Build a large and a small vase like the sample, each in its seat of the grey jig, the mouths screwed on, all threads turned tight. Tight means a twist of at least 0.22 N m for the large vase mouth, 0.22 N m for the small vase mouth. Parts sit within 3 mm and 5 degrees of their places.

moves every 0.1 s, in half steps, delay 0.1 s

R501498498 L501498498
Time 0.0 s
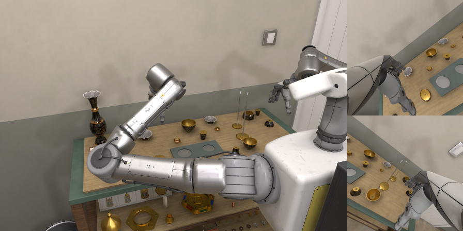C529 R618638515500600500475500597104t509490633i525612635m507613635r489613631e708612491 L484633495500600500525500403104t509510633i525388635m507387635r489387631e447630408

R501494498 L501494498
R501482498e498486501 L501482498e504484505
R501466498e498470501 L501466498e503468503
R501454498e498456501 L501452498e501456504
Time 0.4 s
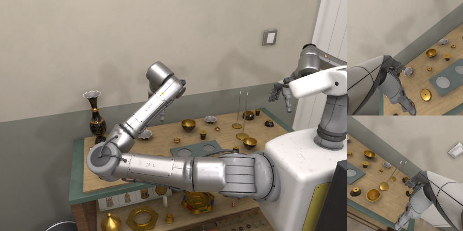C529 R618634515500600500475500597104t509490633i525612635m507613635r489613631e708608491 L484629495500600500525500403104t509510633i525388635m507387635r489387631e448626408

R501448498e496456501 L501448498e502456508
R501452498e497462503 L501452498e502462508
R501456498e499462502 L502456499e502462506
R502456499e498458501 L501456498e501458504
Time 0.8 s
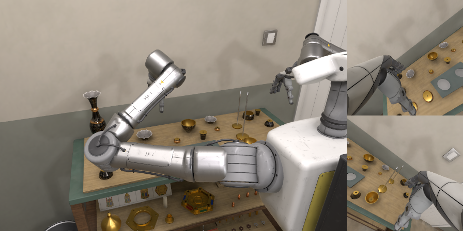C529 R618625515500600500475500597104t509490633i525612635m507613635r489613631e708601491 L484620494500600500525500403104t509510633i525388635m507387635r489387631e448619408

R501462498e498464501 L501460498e501464502
R501466498e499470502 L501464498e501468504
R501464498e499466502 L501464498e501466502
R501468498e500464500 L501468498e502464499
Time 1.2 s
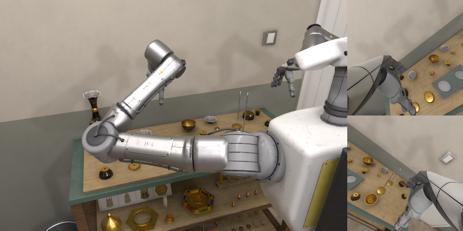C529 R618616515500600500475500597104t509490633i525612635m507613635r489613631e708591491 L484611495500600500525500403104t509510633i525388635m507387635r489387631e448608408

R501482498e500478500 L501480498e499478498
Le501494502
hold
hold
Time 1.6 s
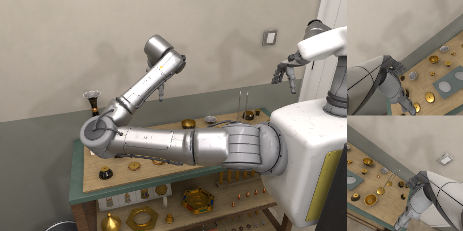C529 R618614515500600500475500597104t509490633i525612635m507613635r489613631e708588491 L484609495500600500525500403104t509510633i525388635m507387635r489387631e447605408

hold
hold
hold
R496500495499498502500
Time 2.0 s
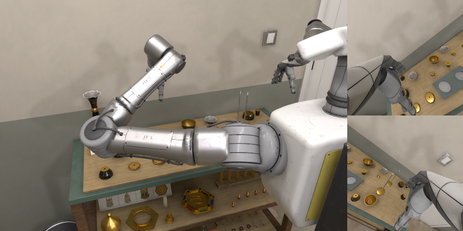C529 R618614515500600500475500597104t509490633i525612635m507613635r489613631e708588491 L484609495500600500525500403104t509510633i525388635m507387635r489387631e447605408

R491504490497496505500
R486506485494494508500e502504499
R480510479491492513500e507504496
R472512473490492517500e505506496
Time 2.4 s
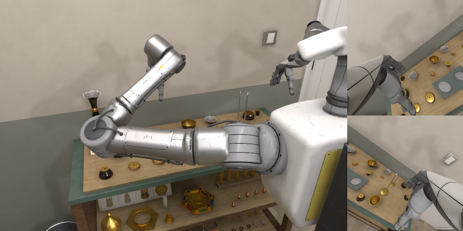C529 R615615513496600496472502596104t509490633i525612635m507613635r489613631e708588491 L484609495500600500525500403104t509510633i525388635m507387635r489387631e447605408

R468514465487490520500e507504494
R462512459482488524500e507504494
R458508452477488529500e511510493
R454506444474490534500e514514492
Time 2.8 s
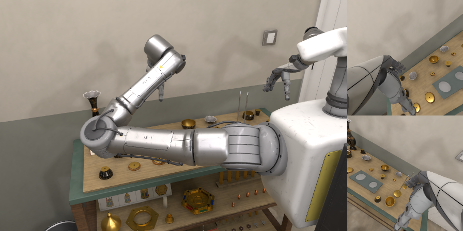C529 R606618505481597484463508593104t509490633i525612635m506613635r489613631e710589490 L484609495500600500525500403104t509510633i525388635m507387635r489387631e447606408

R452500439471490537500e514510490
R451492435466492541500e518512489
R450480433461496546500e517514487
R453468434456500550500e519512485
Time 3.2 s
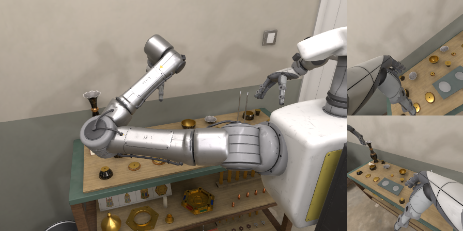C529 R595617491458582462454517587104t509490633i525612635m506613635r489613631e713590488 L484609495500600500525500403104t509510633i525388635m507387635r489387631e447605408

R457456441452504551500e521518486
R463444454446508554500e522518483
R467434472443514557500e522514482
R475426492439522556500e518514483
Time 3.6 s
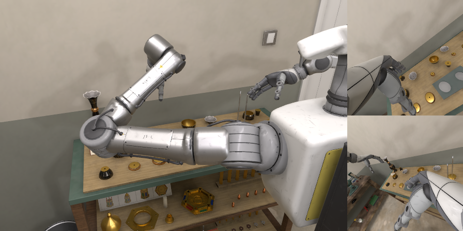C529 R584605479432543441449529581104t509490633i525612635m506613635r489613631e717592485 L484608495500600500525500403104t509510633i525388635m507387635r489387631e447605407

R486422516435528557500e520518482
R500422544433536558500e524516481
R516430572429544557500e519518480
R531438597422548557500e516520483
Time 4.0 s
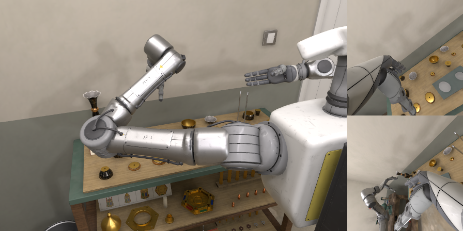C529 R582584488412476458452548573104t509490633i525612635m506613635r489613631e722594479 L484609495500600500525500403104t509510633i525388635m507387635r489387631e447605408

R546446620413554559500e509518489 Le501504504
R562456641396558566500e503514497 Le501500502
R574472650380556577500e494514508
R573490637374546585500e484516517
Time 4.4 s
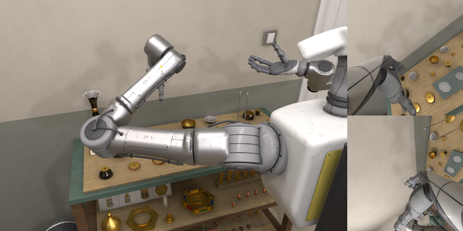C529 R592574516427434518450569552104t509490633i525612635m506613635r489613631e724596478 L484609495500600500525500403104t509510633i525388635m507387635r489387631e447605408

R562506613379538587500e474512526 Le501500504
R548520584387532587500e471508529
R535530559393528587500e465510532
R523536539399528586500e463508533
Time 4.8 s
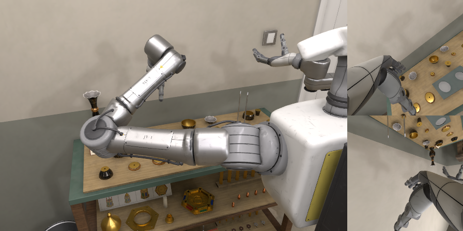C529 R608578543487460591412546508104t509490633i525612635m506613635r489613631e719599483 L484609495500600500525500403104t509510633i525388635m507387635r489387631e447605407

R514544521406528582500e465504530
R506548507411530576500e466502528
R500550494416532571500e468502526
R495548483421532565500e469504523 Le501506504
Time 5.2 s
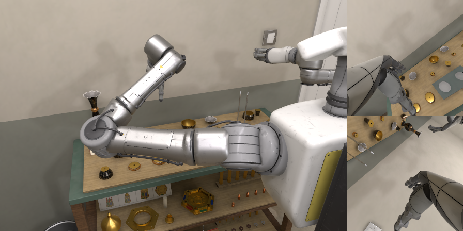C529 R610591547513526595401496515104t509490633i525612635m506613635r489613631e712599488 L484609495500600500525500403104t509510633i525388635m507387635r489387631e447605407

R492548471427534559500e467504524
R490546465431536552500e465502524
R489536461436536547500e467498522
R488532458442536539500e472498518
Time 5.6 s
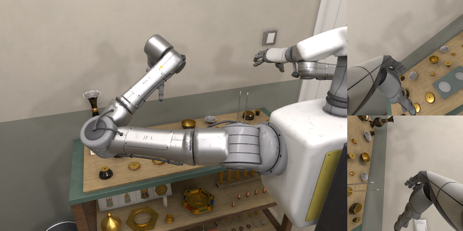C529 R609602540514571569414475544104t509490633i525612635m506613635r489613631e708600492 L484609495500600500525500403104t509510633i525388635m507387635r489387631e448606408

R490526455447536533500e470498519
R492522457454534527500e475502515
R493520458458532522500e473500516
R496514462464532518500e478496512
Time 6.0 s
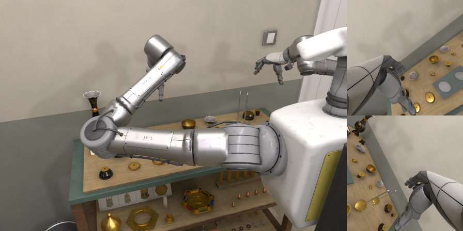C529 R606610529508594534435479573104t509490633i525612635m506613635r489613631e702600495 L484609495500600500525500403104t509510633i525388635m507387635r489387631e448606408

R496512464467528515500e478498512
R497510468472524512500
R500508471477522508500
R500502477483518505500
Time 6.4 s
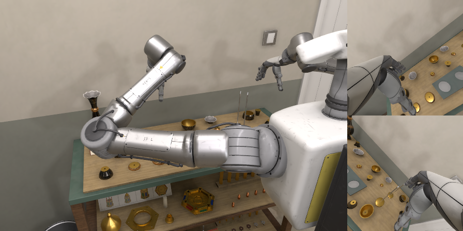C529 R605613521502599510453492588104t509490633i525612635m506613635r489613631e699600497 L484609495500600500525500403104t509510633i525388635m507387635r489387631e448607408

R501504481487514504500
R502502485490510503500
R501500489494506502500
hold
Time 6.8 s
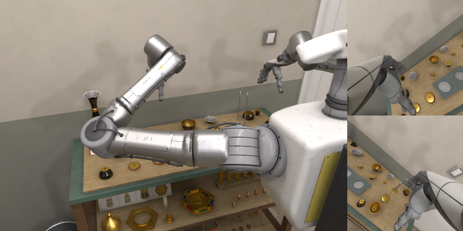C529 R604614517500600501462499593104t509490633i525612635m506613635r489613631e697599498 L484609495500600500525500403104t509510633i525388635m507387635r489387631e448606408

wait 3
R503498497
R505498496
hold
hold
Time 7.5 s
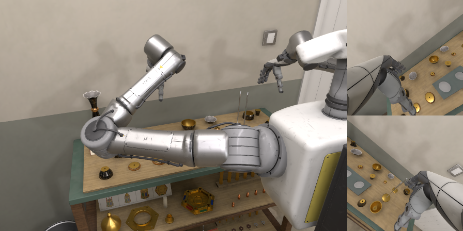C529 R605614517500600500463500593104t509490633i525612635m506613635r489613631e697599498 L484609495500600500525500403104t509510633i525388635m507387635r489387631e448606408

R501498498
hold
B500501500
B504507501
B512518502
B519530503
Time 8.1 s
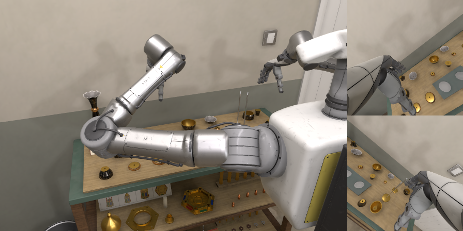C529 R604614517499600500463499593104t509490633i525612635m506613635r489613631e695599499 L484608494500600500525500403104t509510633i525388635m507387635r489387631e446606408

B525540504
R489500499499502498500 B529547504
B530549504
R503496495500500500500 B528546505
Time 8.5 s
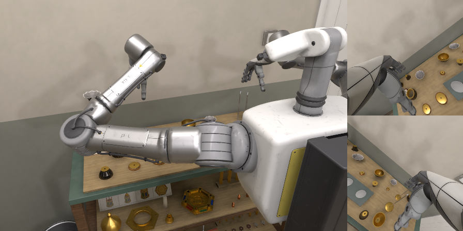C529 R583614523500600500462500593104t509490633i525612635m506613635r489613631e675599506 L463609500500600500526500403104t509510633i525388635m507387635r489387631e428606412

B525540504
B519530503
B511518502
hold
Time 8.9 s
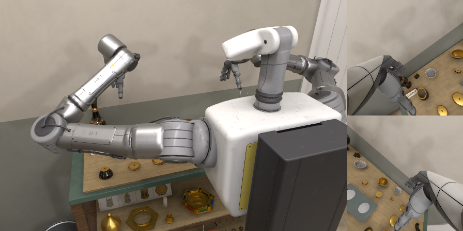C529 R560614529500600500461500592104t509490633i525612635m506613635r489613631e653599513 L440609504501600500527500404104t509510633i525388635m507387635r489387631e406606417

hold
hold
hold
hold
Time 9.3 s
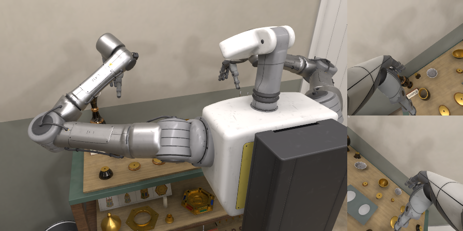C529 R562613529500600500461500592104t509490633i525612635m506613635r489613631e653599513 L442608503500600500527500404104t509510633i525388635m507387635r489387631e406606417

hold
hold
hold
hold
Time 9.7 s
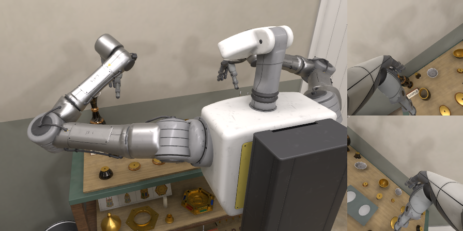C529 R560614529500600500461500592104t509490633i525612635m506613635r489613631e653599513 L440609504500600500527500404104t509510633i525388635m507387635r489387631e406606417

hold
R502502499 L502502499
R501512498e498514501 L501510498e501514504
R501526498e498530501 L501526498e501530504
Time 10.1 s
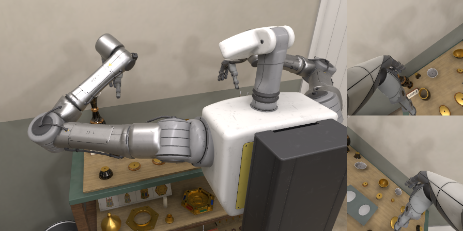C529 R561614529500600500461500592104t509490633i525612635m506613635r489613631e653599513 L441609504500600500527500404104t509510633i525388635m507387635r489387631e406606417

R501540498e498544501 L501540498e501542504
R502550499e500552500 L502550499e501550502
R502554499e500554500 L502554499e501552502
R501548498e500550500 L503548497e501550502
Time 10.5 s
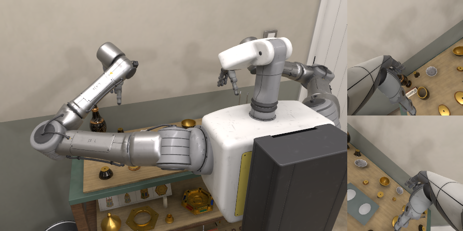C529 R561623529500600500461500592104t509490633i525612635m506613635r489613631e653607513 L440618504500600500527500404104t509510633i525388635m507387635r489387631e406615416

R501542498e498546501 L503540497e501546504
R503536497e498542501 L501536498e502542506
R503538497e498544501 L501538498e501544504
R501536498e498540501 L501536498e502542506
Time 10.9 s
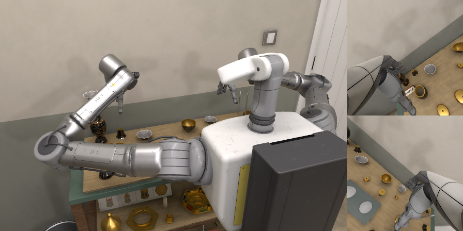C529 R561633529500600500461500592104t509490633i525612635m506613635r489613631e653617513 L441627504500600500527500404104t509510633i525388635m507387635r489387631e406624416

R502524499e496530501 L501524498e501532510
R502508499
hold
hold
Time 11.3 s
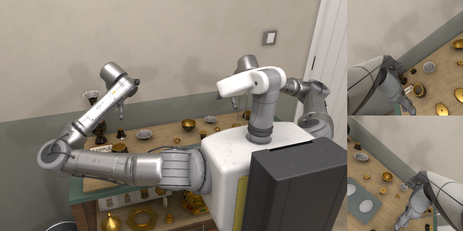C529 R561638529500600500461500592104t509490633i525612635m506613635r489613631e653623513 L440633504500600500527500404104t509510633i525388635m507387635r489387631e406631417

hold
hold
Lt500499500i500499500
R501498498 Lt503481504i501490496m500494500r500499500
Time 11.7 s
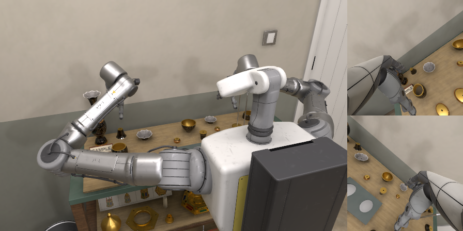C529 R561638529500600500461500592104t509490633i525612635m506613635r489613631e653623513 L440633504500600500527500404104t509510633i525387635m507387635r489387631e406631417

Lt508450504i502479490m500481497r499489497
Lt515417489i503465477m499464488r496476490
Lt518407466i503468475m498458479r494469484
Li502480483m498473483r494469477
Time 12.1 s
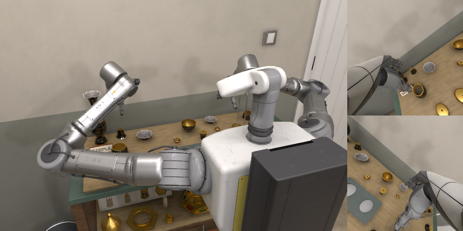C529 R561638529500600500461500592104t509490633i525612635m506613635r489613631e653623513 L440633504500600500527500404060t522430627i528356616m506351624r485363622e406631417

Lt507469477m499488490
Lt502491492i500497496m500494494r498494494
Lt501498497i501501501m500511509r500505505
Lt499503500i502515513m500561523r502539523
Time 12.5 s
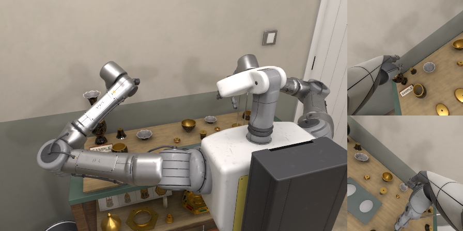C529 R561638529500600500461500592104t509490633i525612635m506613635r489613631e653623513 L440633504500600500527500404040t530398604i529347608m505337613r481346607e406631417

Lt498512499i503522518m501609497r506593510
Lt498515499i502527518m501599448r507605462
Li501516509m498554435r505568434
Li500512506m499511459
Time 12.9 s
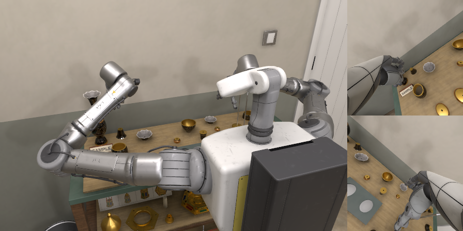C529 R561638529500600500461500592104t509490633i525612635m506613635r489613631e653623513 L440633504500600500527500404000t528409602i532373627m504454594r488455599e406631417

Lt499504502m501500488
Lt500502500m501500495r500499495
Rt500501500i500501500
Rt503519504i501510496m500505500r500501500 Lt500501500
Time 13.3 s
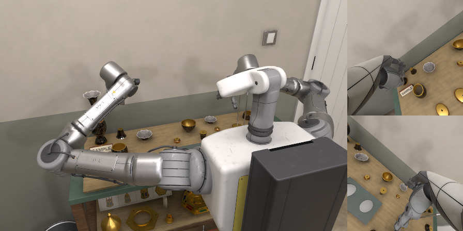C529 R561638529500600500461500592104t509490633i525613635m506613635r489613631e653623513 L440633504500600500527500404000t527414602i531381631m506457571r489459563e406631417

Rt508550504i502521490m500518497r499511497
Rt515583489i503535477m499536489r496524490
Rt518593466i503532475m498543479r494531484
Rt514565467i502520483m498527483r494531477
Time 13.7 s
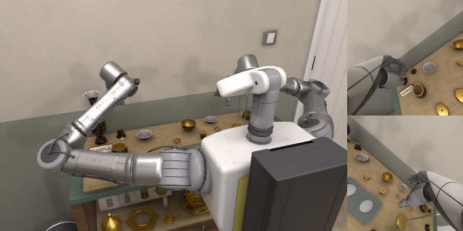C529 R561638529500600500461500592069t519555634i527639621m506641629r486631625e653623513 L440633504500600500527500404000t527415602i531381631m506457571r489459563e406631417

Rm499511490
Ri501504496m500507493r498506494
Ri501499501m500490508r500495505
Rt499497499i502486512m500438523r502461523
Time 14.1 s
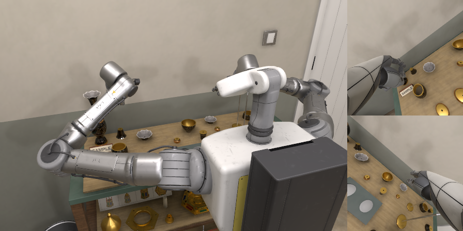C529 R561638529500600500461500592041t530601604i529653607m505664613r481654607e653623513 L440633504500600500527500404000t527415602i531381631m506457571r489459563e406631417

Rt499491500i502474519m501390497r506407510
Rt498486498i502473517m501399450r507395462
Rt499490496i501484508m498447435r505432434
Rt499491496i500490504m499489458
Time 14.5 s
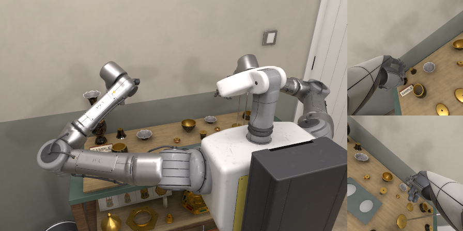C529 R561638529500600500461500592000t528594607i531627628m504545596r488545599e653623513 L440633504500600500527500404000t527415602i531381631m506457571r489459563e406631417

Rt499491495i500491503m501500486
Rt499490495i500495502m501501496r500501495
R499502496500498500500t499490492 L504500499500502500500
R487514489500492500500 L505510496500510500500
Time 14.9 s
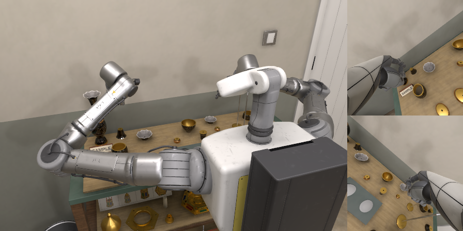C529 R560638529500600500461500592000t527588606i530616633m506543570r489541564e653623513 L440633504500600500527500404000t527415602i531381631m506457571r489459563e406631417

R472528483500484500500 L505524495500518500500
R458542474500476500500 L504536493500526500500
R446550469500472500500 L508544492500534500500
R440554465500468500500 L510548491502536499500
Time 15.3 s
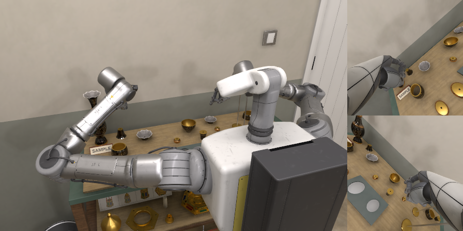C529 R553645525500600500449500586000t527584602i530616633m506544569r489541563e649627514 L441639503500600499512499401000t527415602i531381631m506457571r489459563e406634413

R438556463501466502500i501504498 L508548492502538499500
R436556462501466502500 L510550491500538500500
R434554462501466502500i501503498 L510550491500538500500
R433552460501466502500i501504498 L510548491499538498500
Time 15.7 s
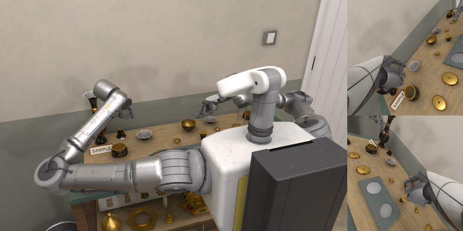C529 R539658517501600500429500570000t527584602i531616634m506544569r489541563e640637517 L443651501499600500483500401000t527415602i531381631m506457571r489459563e405641407

R433550460499466502500 L510548491499536498500
R431548461499466502500i500504497 L512550490500536500500
R431548461501466502500i500504497 L512550490500538500500
R436552462501466502500 L511548489500538500500
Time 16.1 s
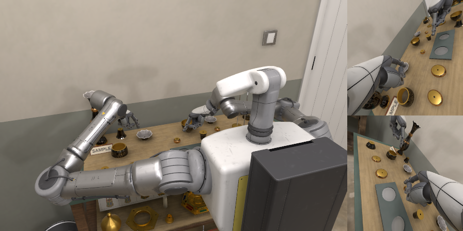C529 R521670508501600500412500547000t527584602i530615634m506544569r489541563e626648518 L445663499500600500453500412000t527415602i531381631m506457571r489459563e406649403

R440556465501466502500i501504497 L511548489500538500500
R453560472501470502500i501504497 L510548491500538500500
R467560480501474502500i501504497 L511548493500538500500
R485552490499480502500i500504497 L510548491500536500500
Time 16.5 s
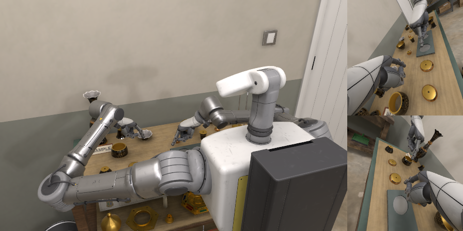C529 R511681503501600501404500528000t527584602i531615634m506544569r489541563e619654517 L447673498500600500432500427000t527415602i531381631m506457571r489459563e407653402

R497540497499486502500i500504497 L510548491500536500500e514532513
R502520499i500504497 L507546494500534500500
Ri501504497 L505542496500530500500
R502500499500500500500i501504497 L504534499500524500500
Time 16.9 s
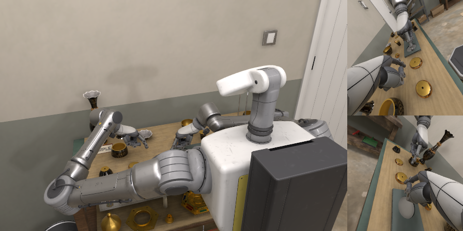C529 R510689502500600500402500519000t527584602i530615634m506544569r489541563e619659515 L448684497500600500415500447000t527415602i531381631m506457571r489459563e410659404

Ri501504497 L504524499500516500500
Ri501504497 L501510498500508500500
Ri501504497
Ri500504497
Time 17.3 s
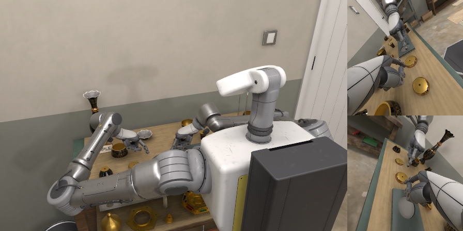C529 R509689502500600500402500519000t527584602i531615634m506544569r489541563e619659515 L448688496501600500410501457000t527415602i531381631m506457571r489459563e411661406

Ri500504497
Ri500504497 L502498499
Ri501504497
Ri501504497 L504496499
Ri501504497
Ri500504497
Ri500504497
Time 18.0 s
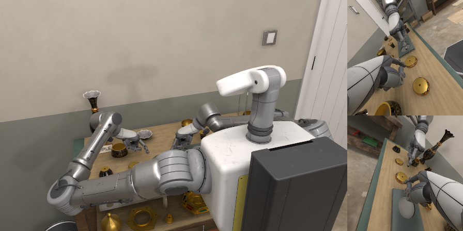C529 R510689502500600500402500519000t527584602i530615634m506544569r489541563e619659515 L448688497501600500410501456000t527415602i531381631m506457571r489459563e411661406

Ri500504497
Ri501504497
R501510498i501504497 L506510498
R499528498i501504497 L508528498
R498536499i501504497 L508536500
R498534499i500504497 L508534500
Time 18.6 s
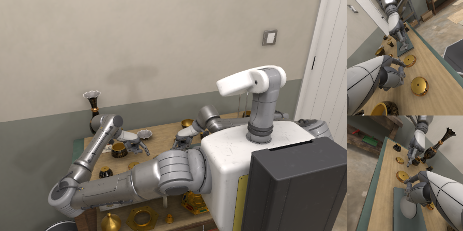C529 R509693502500600500402500519000t527584602i531615634m506544569r489541563e619661514 L449692496501600500410501456000t527415602i531381631m506457571r489459563e412663405

R500528500i500504497 L508528498
R502520499i500504497 L504518499
R501514498i501504497 L502512499
R501512498i501504497 L502512499
